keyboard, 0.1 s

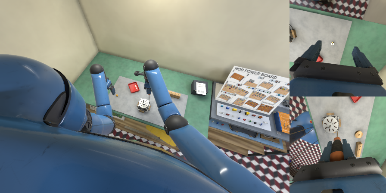R 32 684 439, 0 100 0, 23 0 97, 30. L -276 748 473, 0 100 0, -94 0 33, 94. Base. Head 25 60. Camera 912, 0 87 49, 100 0 0

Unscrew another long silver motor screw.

R> f4 e1 x6
